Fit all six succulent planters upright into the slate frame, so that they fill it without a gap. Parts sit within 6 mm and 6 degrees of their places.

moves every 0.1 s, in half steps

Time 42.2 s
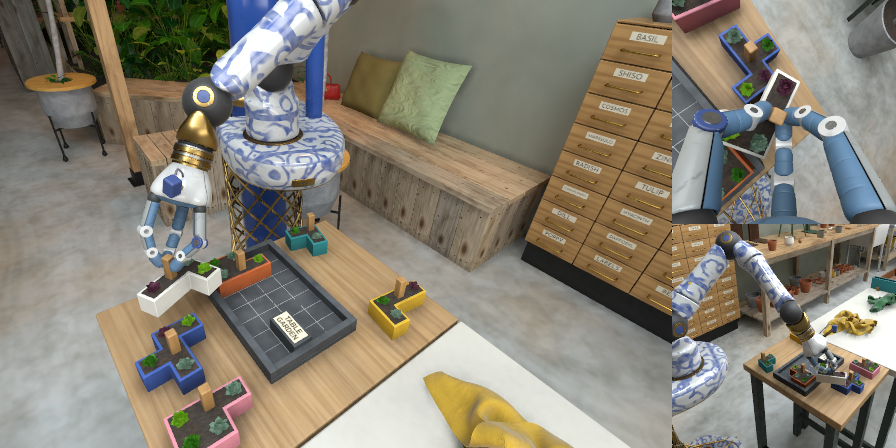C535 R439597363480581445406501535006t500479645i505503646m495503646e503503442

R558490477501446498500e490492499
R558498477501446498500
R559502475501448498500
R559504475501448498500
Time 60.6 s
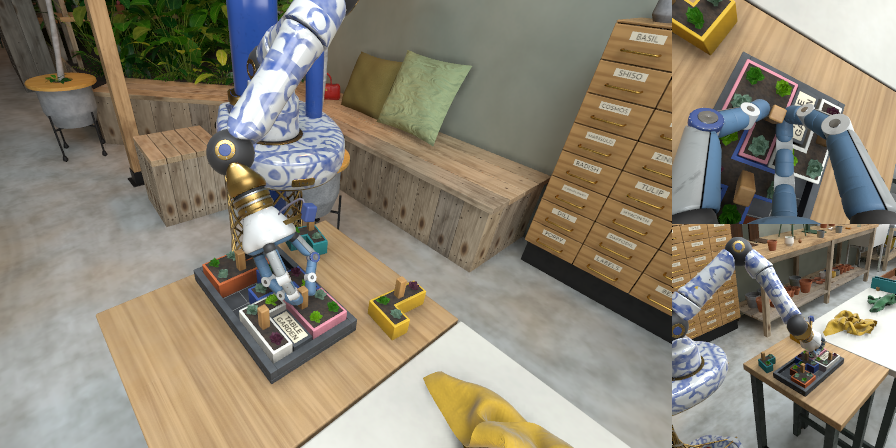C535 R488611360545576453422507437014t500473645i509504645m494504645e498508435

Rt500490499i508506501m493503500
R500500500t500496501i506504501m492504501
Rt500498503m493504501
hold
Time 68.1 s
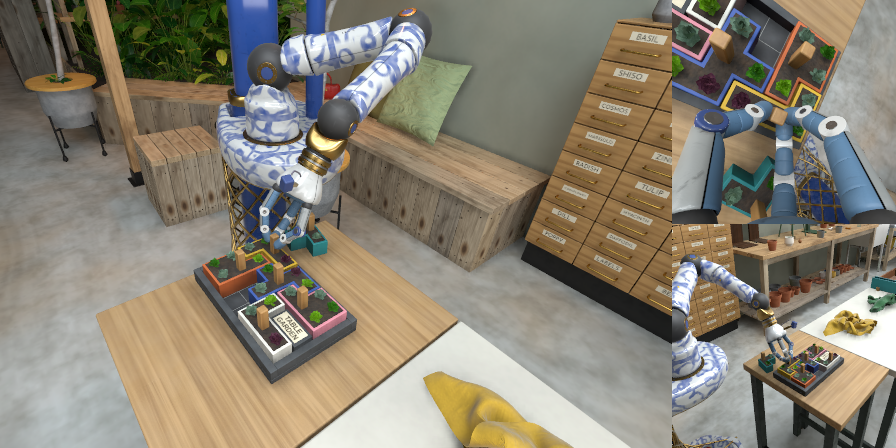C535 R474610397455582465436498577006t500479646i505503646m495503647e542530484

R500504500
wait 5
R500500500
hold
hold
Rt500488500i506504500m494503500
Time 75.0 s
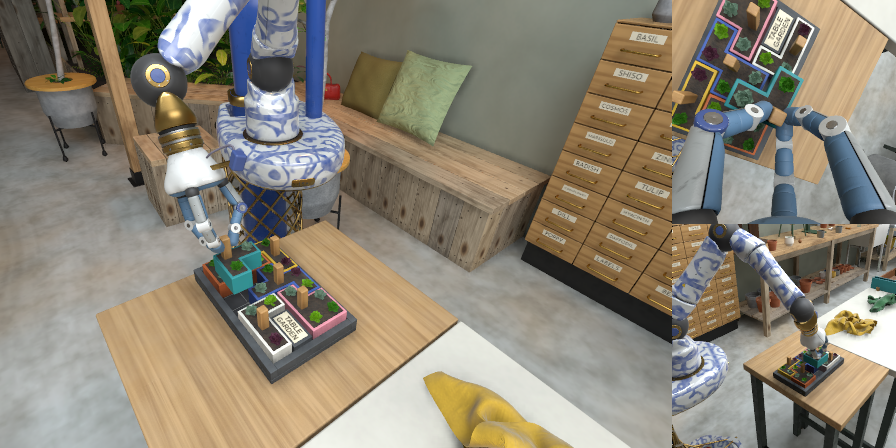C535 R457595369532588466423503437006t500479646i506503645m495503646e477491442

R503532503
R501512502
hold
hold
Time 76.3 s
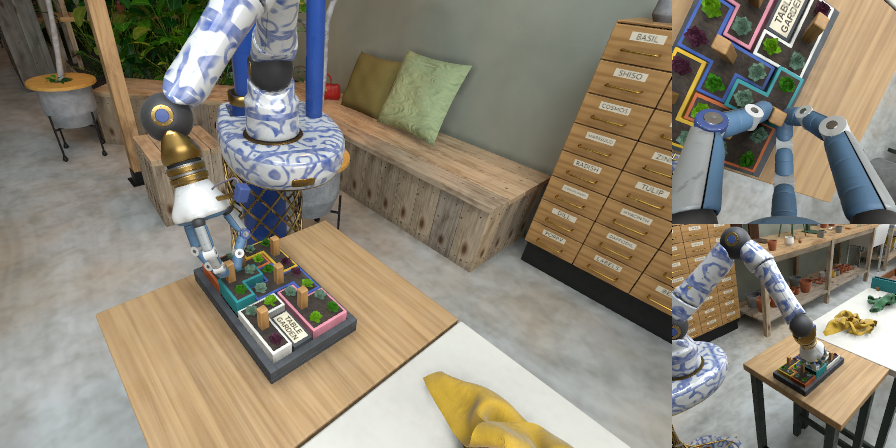C535 R458608370532588466423503436006t500479646i506503645m495503646e477497435

R499524502
R499514502
hold
hold
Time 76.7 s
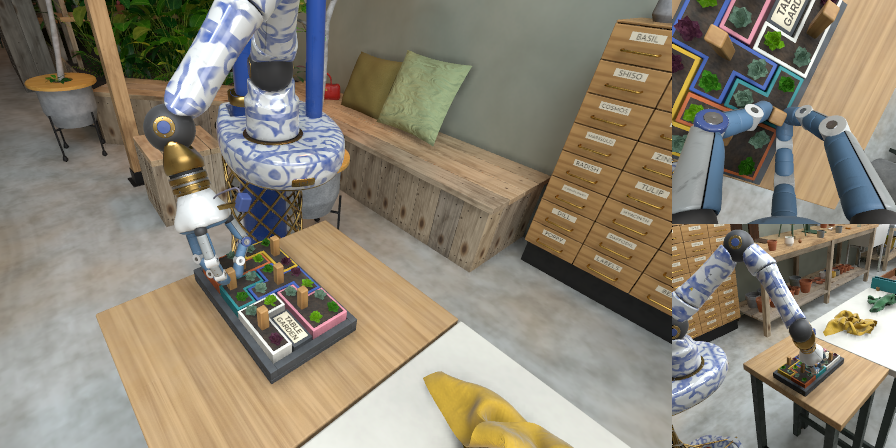C535 R458611370532588465423503437006t500479646i506503645m496503646e477499434

R500502500t500488500i506504500m494503500
Rt500490498
Rt500492497i506504500m494503500
Rt500490499i508505502m492504501
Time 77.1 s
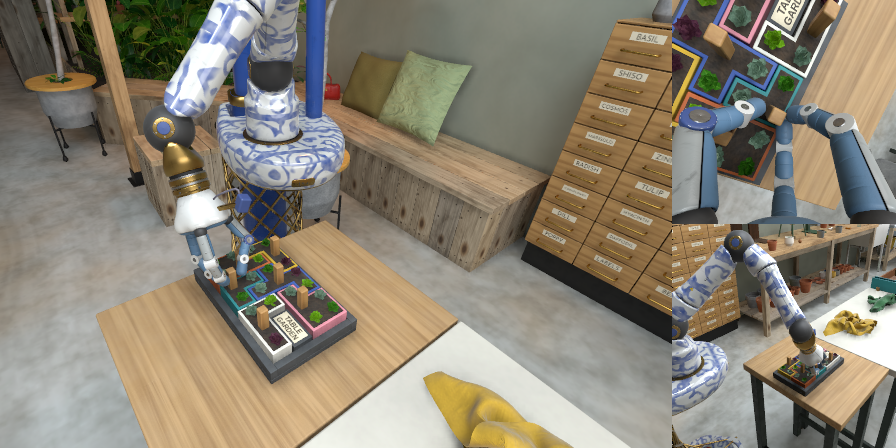C535 R457612370532588465423503437018t500470644i510506645m491505645e477499433

Rt500495502m492504502
Rt500497503m494504501
hold
hold
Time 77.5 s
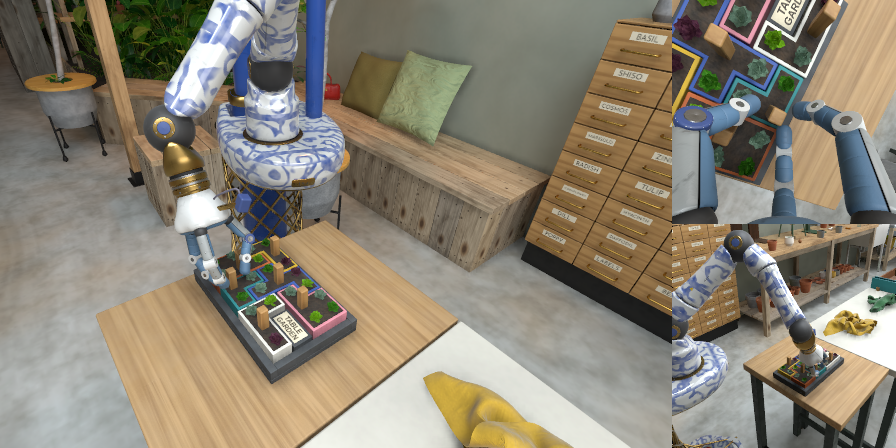C535 R458612370532588465423503437031t500466646i516509647m484509647e477499433

hold
R502474507t500505500i509506500m491505500
R503446518t500499500i514508500m486508500
R507420535t500494500i517510500m483509500
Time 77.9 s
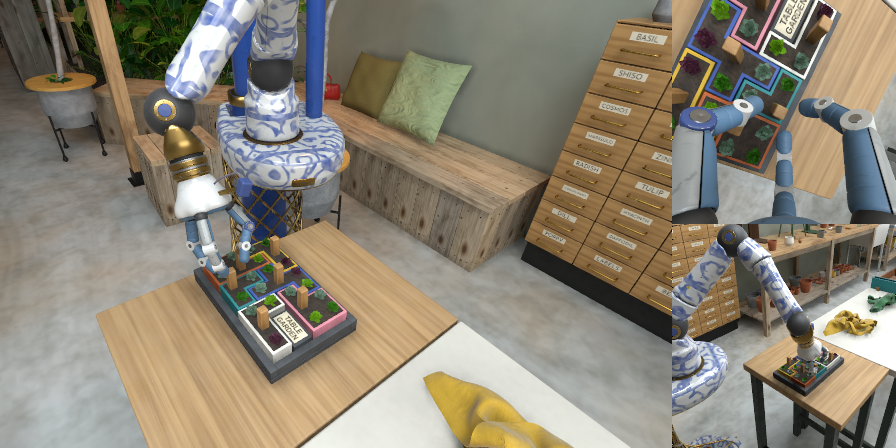C535 R458604373532588465423503437044t500467646i525514647m475515647e477494438

R511404549
R514400562e498430603
R514408566
R513436556
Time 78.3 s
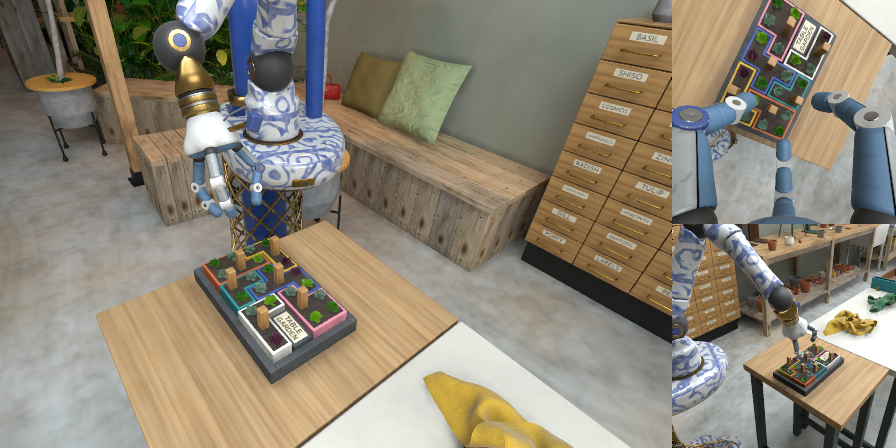C535 R461583386532588465423503437062t500461646i534520647m466519647e475479460

R508464540
R503486519
hold
hold
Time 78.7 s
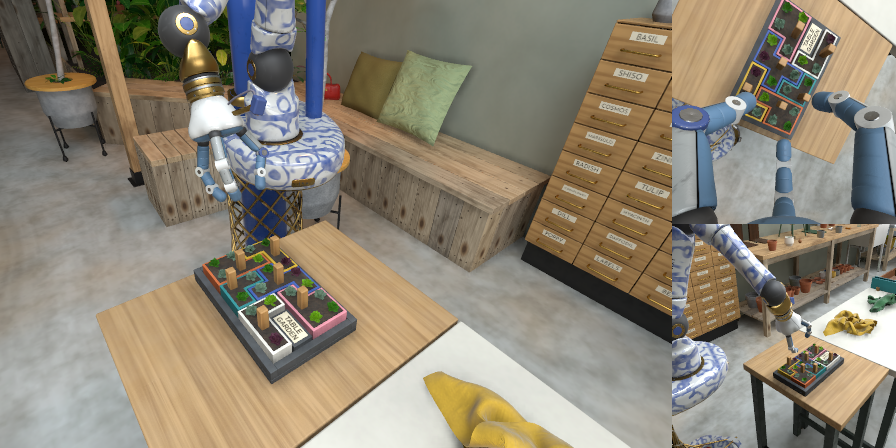C535 R462580390532588465423504437063t500461646i534520647m466519647e472475468

hold
hold
hold
hold
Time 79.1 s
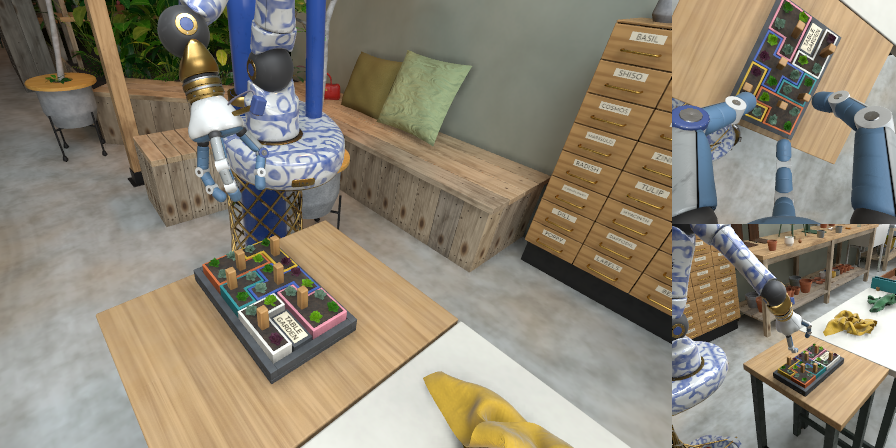C535 R462581390532588466423504437063t500461646i534520647m466519647e473476468

hold
hold
hold
hold
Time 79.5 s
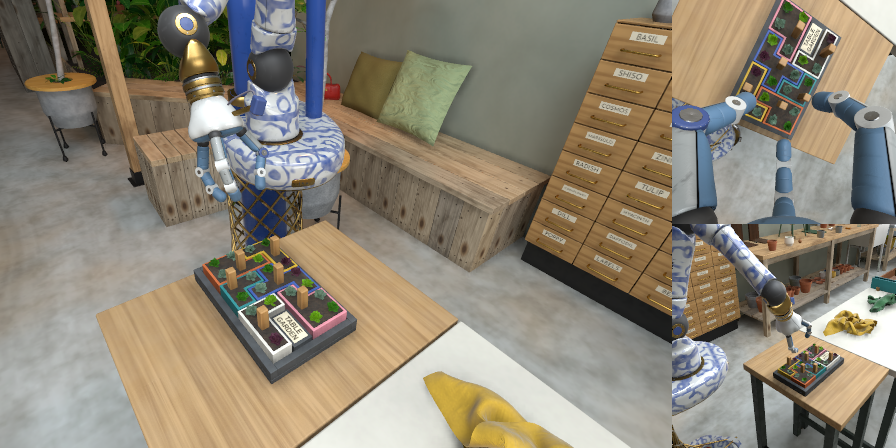C535 R462581390532588466423504437063t500461646i534520647m466519647e473476468

done
